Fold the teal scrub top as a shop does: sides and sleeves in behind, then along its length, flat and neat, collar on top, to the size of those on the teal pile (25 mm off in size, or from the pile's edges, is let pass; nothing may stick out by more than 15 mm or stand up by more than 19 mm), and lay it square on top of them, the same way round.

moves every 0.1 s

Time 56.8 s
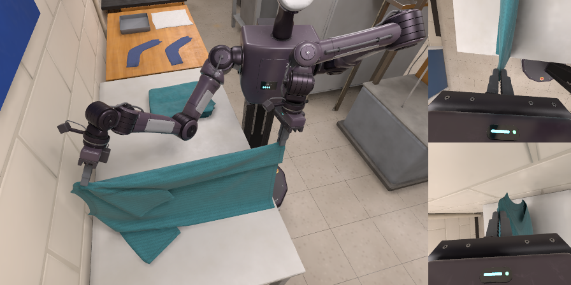C550 R398668351464578449479547586003e465685428 L551668388491597479477519596004e629589426

R505498485 L506499485 B483496500
R506498485 L506499485 B483496500
R506498486 L505499486 B483496500
R505499486 L505500486 B484496500
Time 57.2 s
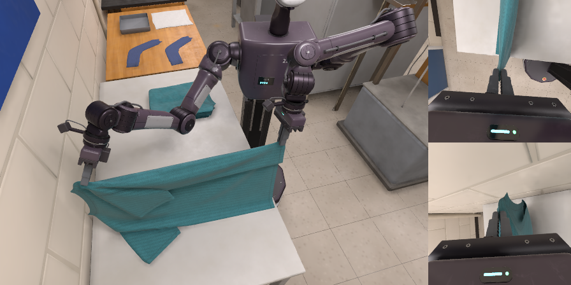C550 R398668351464578449479547586003e463682433 L551668389491597479477519595004e627590433

R505499485 L506500485 B484496500
R505498485 L506499485e496501498 B484496500
R506498485 L506499485e495500499 B484496500
R506497486 L505498486 B484496499
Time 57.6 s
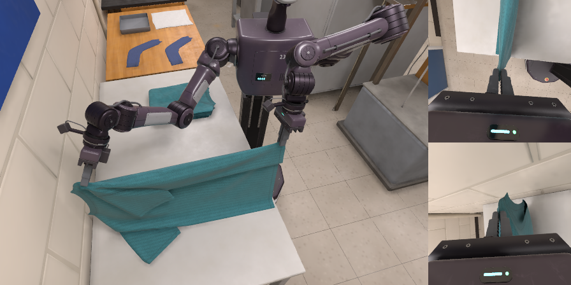C550 R398668351464578449479547586003e461678438 L551668388491597479477519596004e624590439

R505498487 L505499487 B484496499
R504499487 L505499487 B485496500
R505499487 L505499487 B485496500
R505498487 L505500487 B485496500
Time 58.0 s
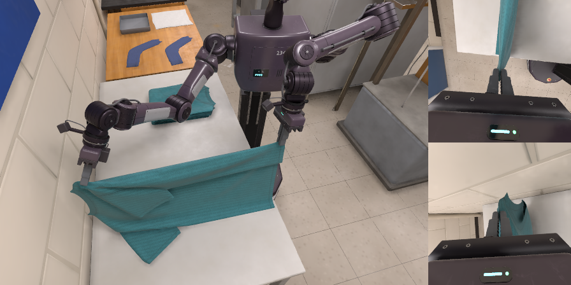C550 R397668351464578449479547586003e459675443 L551668389491597479477519596004e621591445

R505498488 L505500487 B486497500
R505498489 L505499488 B487497500
R505498488 L505499489 B487497500
R505498489 L505499489 B487497500
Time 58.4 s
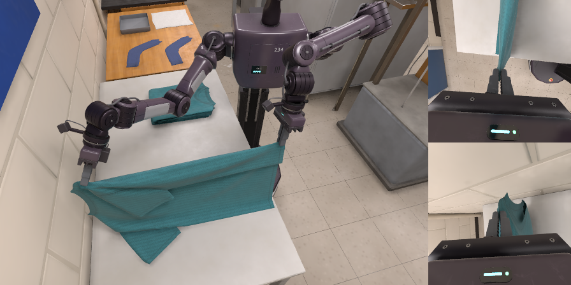C550 R398668351464578449479547586003e458670447 L551668389491597479477519596004e618592450

R504498490 L505499490 B488497500
R504498491 L504499491 B489497500
R504498491 L504499491 B489497500
R504499491 L504500491 B489497500
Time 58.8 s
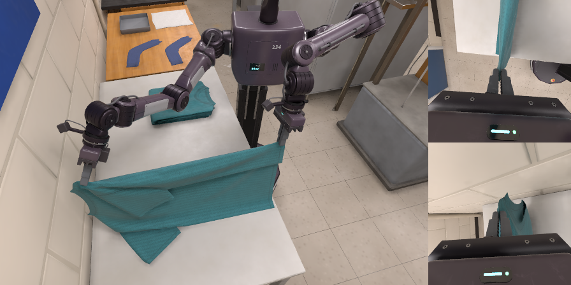C550 R397668351464578449479547586003e457666450 L551668389491597479477519595004e615593454

R504498492 L504499492 B490497500
R504498494 L504499493 B491498500
R504498494 L504499494 B492498500
R504499494 L504499494 B493498500
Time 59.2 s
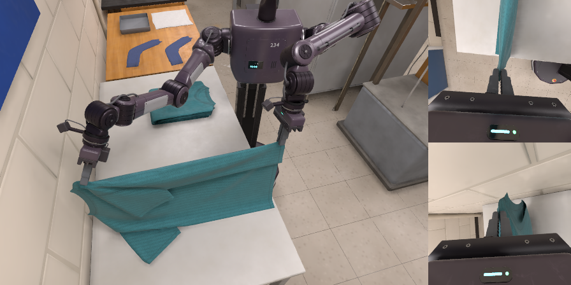C550 R397668351464578449479547586003e457663452 L551668389491597479477519596004e612594457

R503498495 L503499495 B494499500
R503499496 L502499496 B494499500
R503498497 L503499497e493500499 B494499500
R503498498 L503499498 B495499500
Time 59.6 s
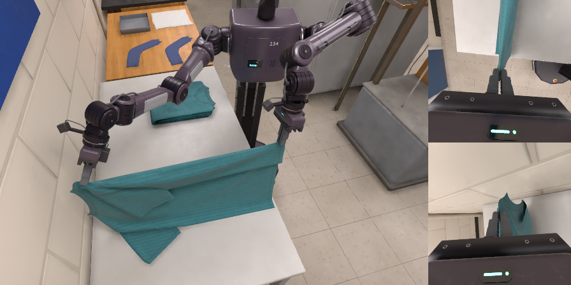C550 R397668351464578449479547586003e457660454 L551668389491597479477519596004e611594459

L502499499 B497499499
R503499499 L502500498 B498499500
R502499499 L502500498 B498499500
R502499500
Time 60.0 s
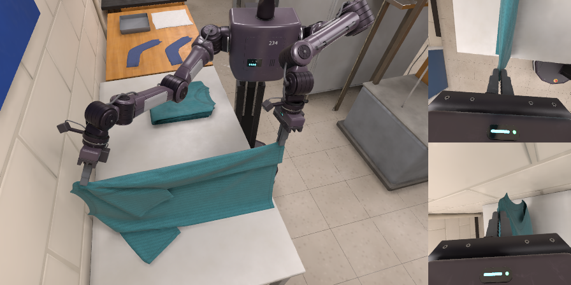C550 R397668351464578449479547586003e457659455 L550668389491597479477519596004e609594460

hold
hold
hold
hold
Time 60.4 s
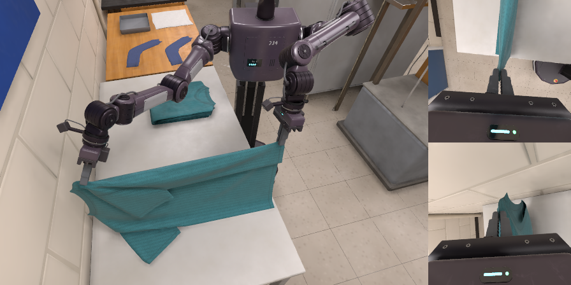C550 R397668351464578449479547586003e456659455 L550668389491597479477519596004e609594460

hold
hold
hold
hold
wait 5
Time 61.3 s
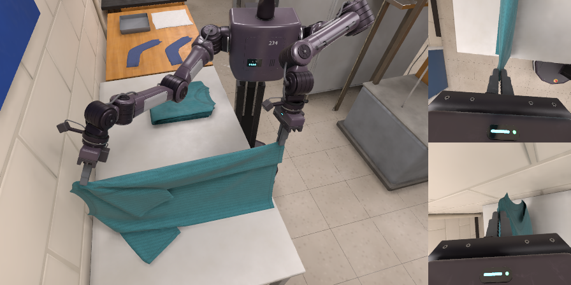C550 R397668351464578449479547586003e456659455 L550668389491597479477519596004e609594460

R501499505 L501501504
R501501508 L500502507
R500504511500500499500 L499504511
R499506514500499499500 L499506514
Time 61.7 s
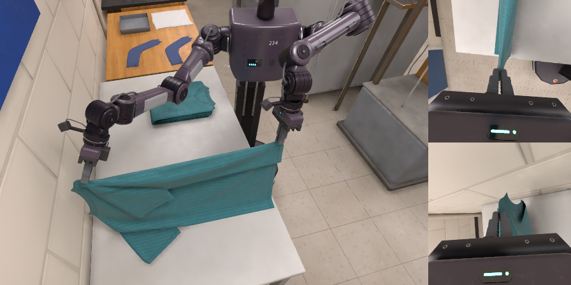C550 R397669354464578449480547586003e456662456 L550669391491597478477519595004e611594460

R498507517500499499500 L498508517499500500500
R498508518501499499500 L497509518
R498509518501499499500 L497509518
R497509518500499499500 L498510518
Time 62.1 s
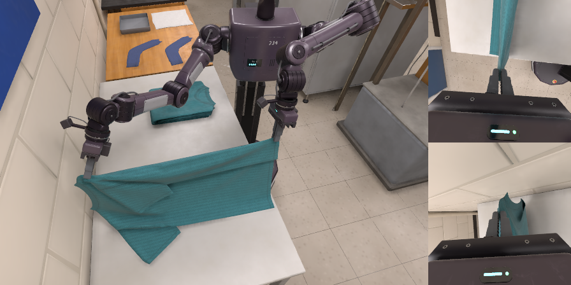C550 R395673361467579448479547586003e456670459 L548673398491597477477520595004e614595461

R497509518500500498500 L498510518
R497509517501500498500 L497510518
R498510517501499499500 L497510517499500500500
R498511518501499499500 L497511517
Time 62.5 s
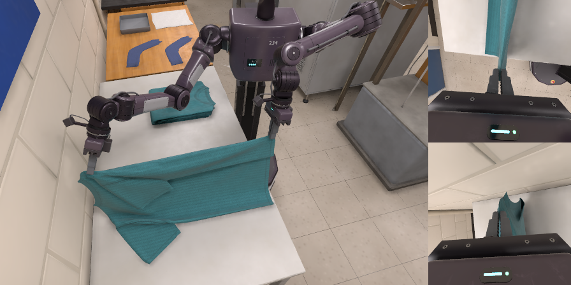C550 R394678368469580449479547586003e457677462 L547678405491597477477521595004e617596460

R497510517 L498511517e499501499
R497510516500499499500 L498511517
R498511516500499499500 L498511517
R497511516501499499500 L497511517
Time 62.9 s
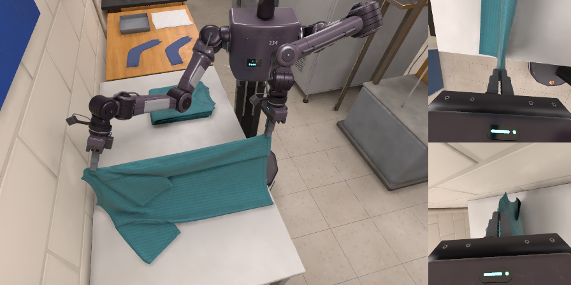C550 R392683375472581448479547586003e458682465 L545683412491597477477521595004e618597460

R497511516501499499500 L497512516499500500500
R498512516 L497512516
R498512516500500499500 L498512516
R497512516500500498500 L498512516
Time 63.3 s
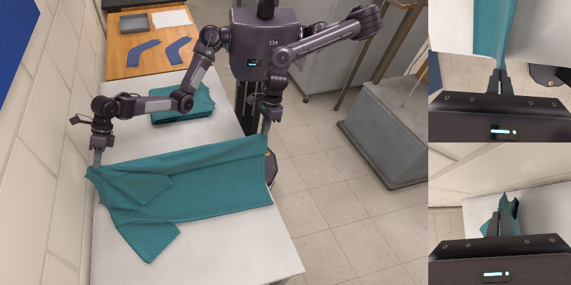C550 R391689381474582449479547586003e460687468 L543689419491597476477522595004e618598458

R497512516 L498513516500500501500
R498512515501499499500 L498513515
R498512515501499499500 L498513515
R497512515501499499500 L497513516499500500500e493503497
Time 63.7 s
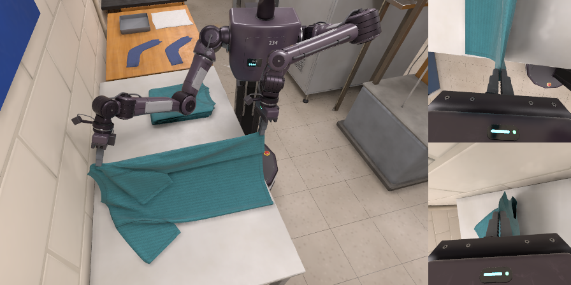C550 R389695388476583449479547586003e462691470 L542695425490597476477522595004e617601457

R497512515 L497513515e493502497
R497512515500500499500 L498513515
R498512515500499499500 L498513515
R498513515501499499500 L498513515
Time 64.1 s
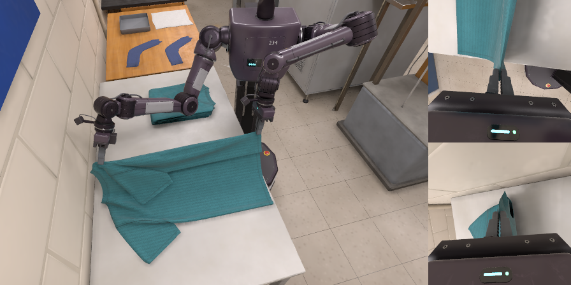C550 R387701394478583449479547586003e464694472 L540701431490596475477523595004e614602455

R498513515501500499500 L498513515
R497513515500500498500 L498513515499501501500
R497513515 L498513515
R498512514500499499500 L498514515
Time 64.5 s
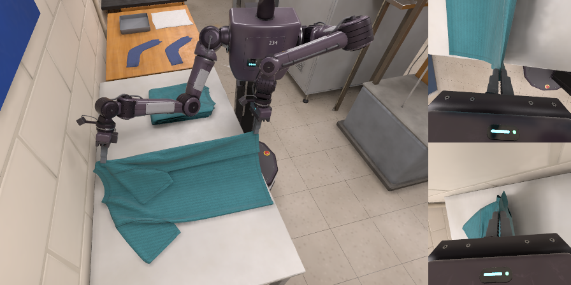C550 R386707399480584449479547586003e466697474 L539707437490596474477523595004e611605453

R498513514501499499500 L497514514
R497513514 L497514514e488505496
R497513514500500499500 L498514515
R498513514500499499500 L498513515499500500500
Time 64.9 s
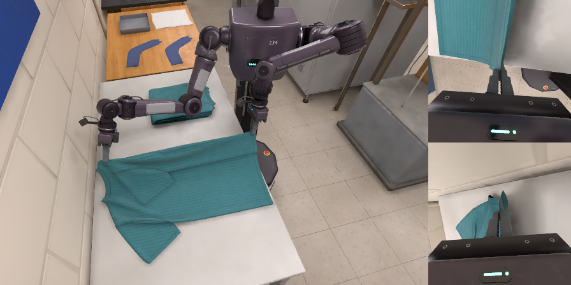C550 R384714406482584449479547586003e468699475 L537714443490596474477523595004e606607451

R498513514501499499500 L498513514
R498513514501499499500 L498514514
R498514514 L498514514500500501500
R498514514500500499500 L498514514
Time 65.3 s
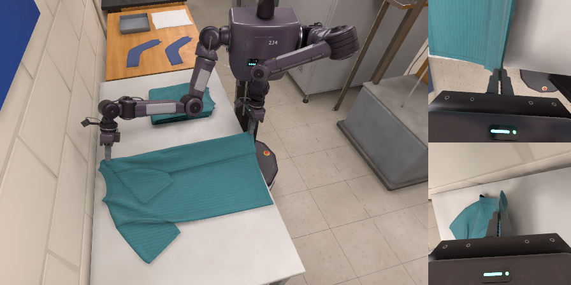C550 R383721412485585450479547586003e469701477 L536720449489596473477524594004e601611450

R498513514500500498500 L498514513
R498513513501499498500 L498515514
R498514513 L498515513e484508499
R497514513500499499500 L498515513e485508499
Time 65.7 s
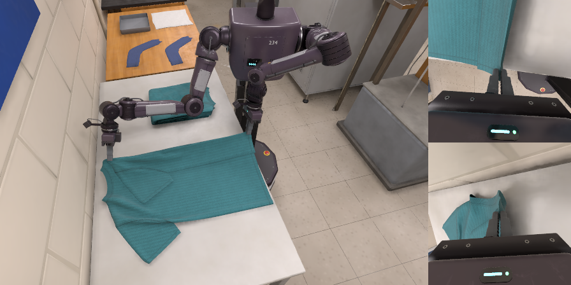C550 R382727417487586450479547586003e470702478 L535727455489596473477524594004e595615449

R497514513500499499500 L498514513
R498514513501499499500 L498514513
R499514513501499498500 L498515513
R498514513 L498515513
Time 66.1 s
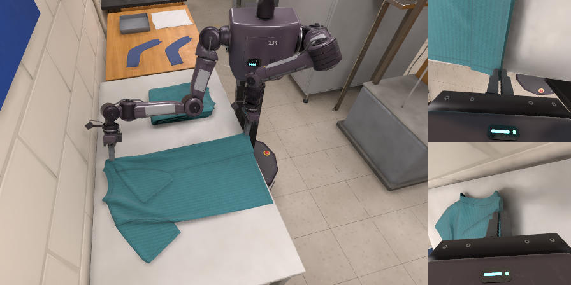C550 R381734423490586451479547586003e470702479 L533734460489596473477524594004e589620448

R498513512500500499500 L498513512e491518497
R499511510500499499500 L499511510e497523495
R500508507 L500509508e498521496
R500504505501500500500 L500506505e500515497
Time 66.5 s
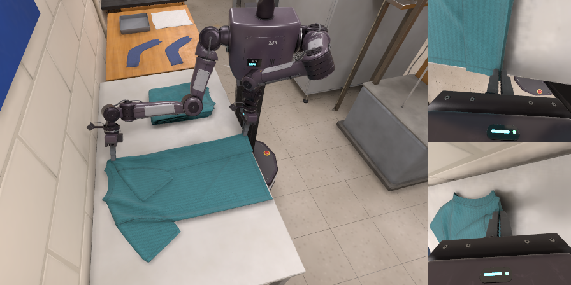C550 R379740426492586450479547585003e470703480 L532740464489596473477524594004e587629446

R500502504 L501502503e500507499
R500499502500500500500 L501500502e500502500
Le500502500
hold
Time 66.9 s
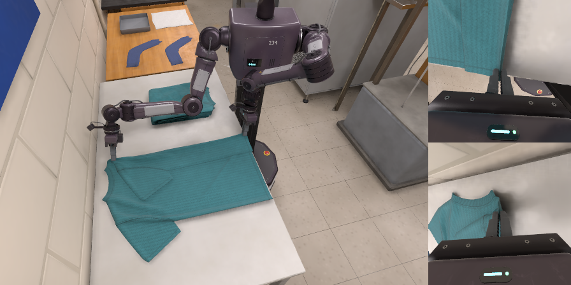C550 R379740427492587451479547586003e469703480 L532740465489596473477524594004e587631446

hold
hold
hold
R501501502499500499500 L500501502499500500500e500504499
R500503503 L500503503e498510499
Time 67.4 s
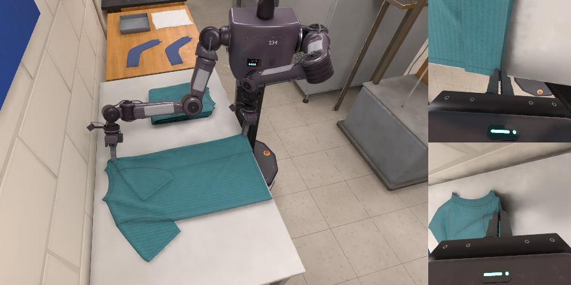C550 R379741427493586450479548585003e469703480 L532741465489595472477524594004e587631446

R500504503499500499500 L500504504499500500500e500514498
R500504504498500499500 L500504504499500500500e498512499
R499503504 L500504504499500500500e496509500
R500503503499499499500 L500504503499500500500
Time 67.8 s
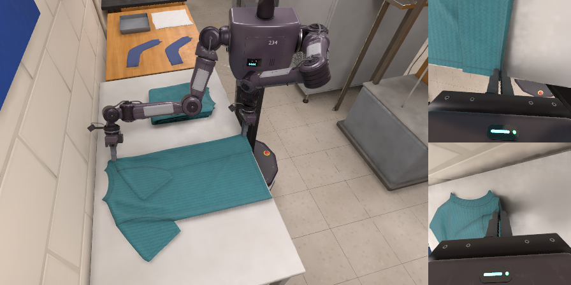C550 R379743428494585448480550584003e469702479 L532743466489595471477526594004e586636445

R500501503 L500502502
hold
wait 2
R501499501500500500523 L501500501500500500522
hold
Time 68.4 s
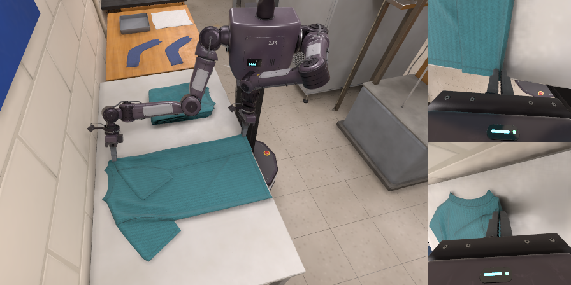C550 R379744429496585448480550584003e468702479 L531744466489595471477526594004e585637446

hold
hold
hold
hold
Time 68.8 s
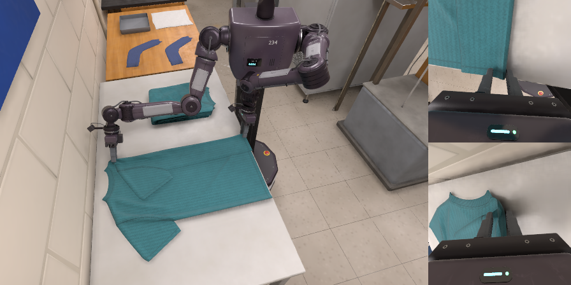C550 R379744429496585448480550584026e468702479 L531744466489595471477526594026e585637446

hold
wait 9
R500495503500500501514 L500496503500500500514
R500491506 L500492506
R500487508501500501500 L499487508
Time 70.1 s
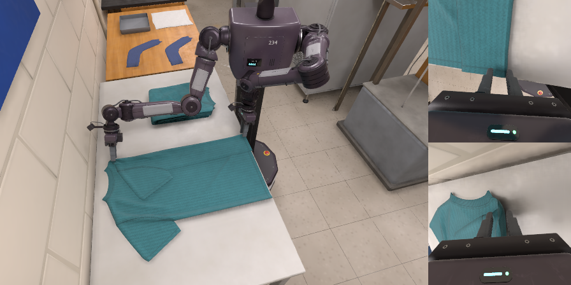C550 R378742430495585448479550584028e469702479 L531742467489595471477526594026e585636446

R500482508501501501500 L499484508501500501500
R500478506502502503500 L500481506503500501500
R502476502502502505500 L501479502504500501500
R505475501502502507500 L501478500504500501500
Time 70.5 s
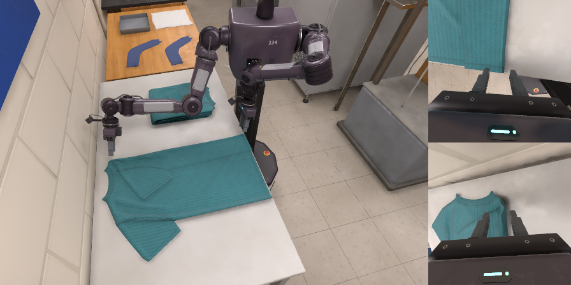C550 R378735432491586450479547586040e470703479 L531735469488596474477523595040e589632445

R507475501502503507500 L501479500504500501500
R508475501502503507500 L501479500504500501500
R510475501502503507500 L501480499504500501500
R512475499502502507500 L501480497503500501500
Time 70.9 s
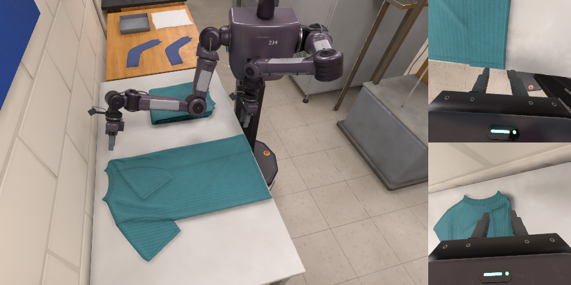C550 R381723432478586455478541589040e474706483 L531725468487597481477516596040e596628445

R513475497502502507500 L502480495503500501500e516489501
R513477497502503506500 L503483494504500501500e516490502
R513479497502502505500 L502485494503500501500e515493501
R511484497501501504500 L501489495502500501500
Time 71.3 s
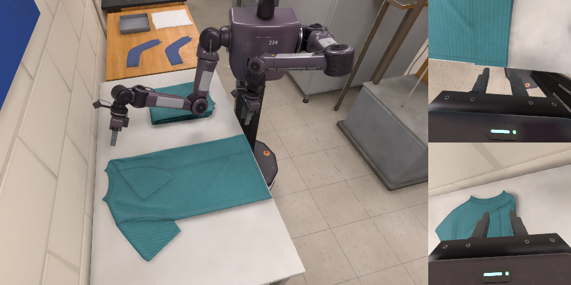C550 R387713430468585459478535591040e474709489 L531717466485598486476511597040e603624445

R508490498501501502500 L502493496
R504495499 L501496498501500500500
hold
hold
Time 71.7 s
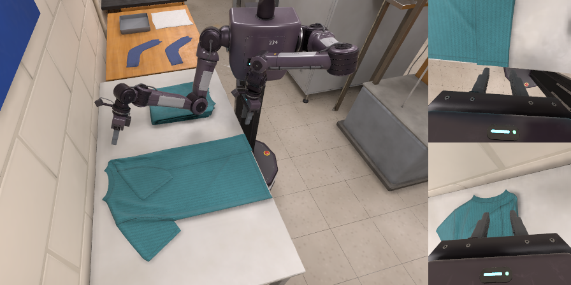C550 R388710429466585460478534591040e474710490 L531715464485598487476509597040e605623445

hold
hold
B505501500
B513503500
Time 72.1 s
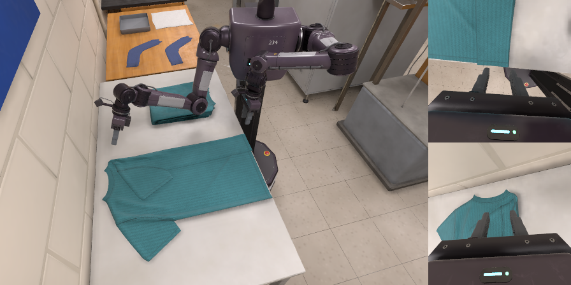C550 R389710428466585460478535591040e474710489 L532715464485598487476509597040e605623444

R501499499500500501500 B522506500
B530508500
B538509500
B543510500
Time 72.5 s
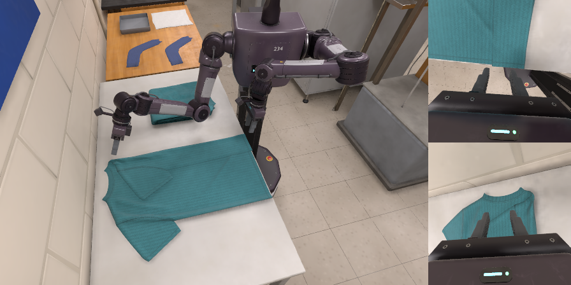C550 R392710413466585460478534591040e477710477 L535715448485598487476509597040e609624432

B546512500
B548512500
B548512500
B547511500
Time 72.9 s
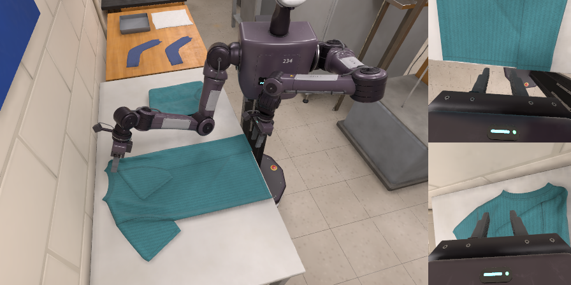C550 R397710392466585460478534591040e482710456 L540715427485598487476509597040e613623411

R501499502 B543511500
B538510501
B531508500
B523505500
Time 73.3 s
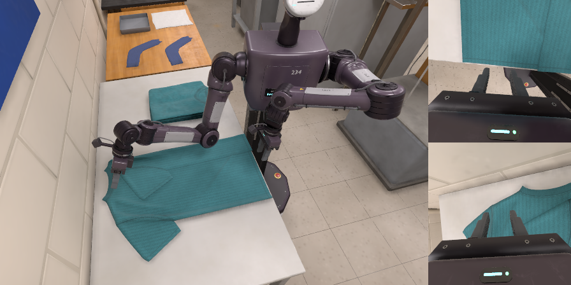C550 R401710377466585460478534591040e486710439 L544715412485598487476509597040e617623394

B514503500
B506501500
hold
hold
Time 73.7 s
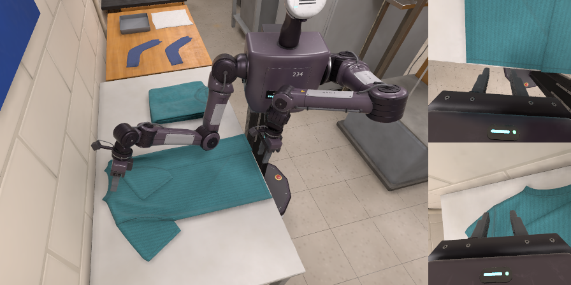C550 R401710374466585460478534591040e487710435 L544715409485598487476509597040e618623390

hold
hold
hold
hold
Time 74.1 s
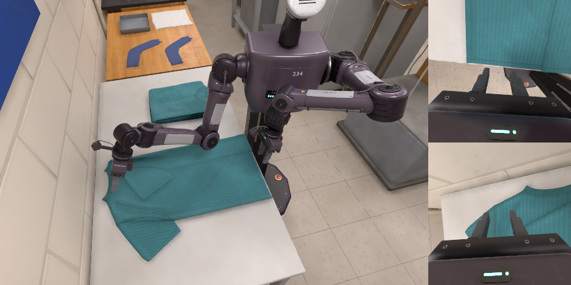C550 R402710373466585460478534591040e487710435 L545715409485598487476509597040e618623390

hold
hold
R505499498501500500500 L501500499
R509499494 L502500497
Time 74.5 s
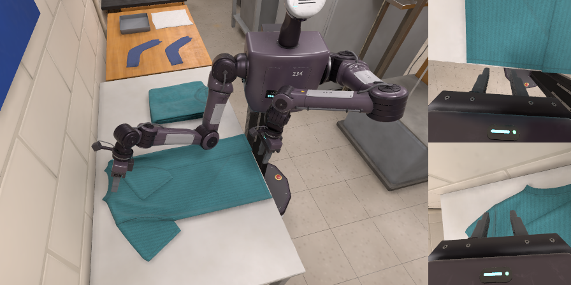C550 R403710373466585461478533592040e487710436 L545715408485598487476509597040e618623390

R513500491503500499500 L503501494501500500500
R518500487504499499500 L503501492
R522500484504499499500 L503502490501500501500
R524500482505500499500 L504502490501500501500
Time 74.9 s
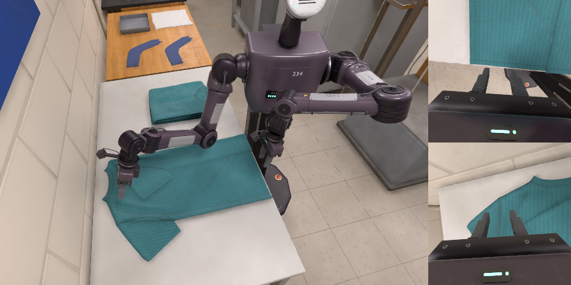C550 R409711367467588465478529593040e485710437 L545716405485598489476508597040e621624390

R525500481506500498500 L505502490501500500500
R526500481505499498500 L504502489501500500500
R525499481505499498500 L503502489
R525499481505499499500 L503501489501500501500
